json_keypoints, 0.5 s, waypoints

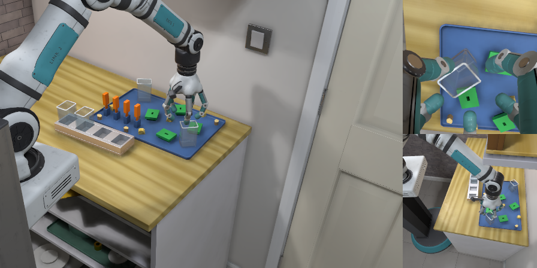R 617 -191 129, 0 0 -100, 83 56 0, 67, tips 0 -42 147, 41 -13 146, 25 34 147, -24 34 147, -40 -13 147. Base. Camera -540 -639 894, 79 26 -56, 36 -93 8
{"arm": {"points": [616.8, -190.9, 248.6, 580.9, -215.9, 128.6, 653.1, -166.5, 128.6], "thumb": [0.0, -41.8, 146.7], "index": [40.5, -13.3, 146.3], "middle": [24.5, 33.7, 146.7], "ring": [-24.4, 33.8, 146.9], "little": [-40.3, -12.9, 146.5]}, "base": [0.0, 0.0, 0.000]}

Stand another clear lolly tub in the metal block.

{"arm": {"points": [621.2, -207.0, 246.7, 585.7, -232.1, 126.6, 658.3, -182.6, 126.9], "thumb": [0.0, -41.8, 146.9], "index": [40.7, -13.0, 146.3], "middle": [24.3, 34.3, 146.6], "ring": [-24.2, 34.5, 146.8], "little": [-40.2, -12.7, 146.6]}, "base": [-0.2, 0.3, 0.000]}
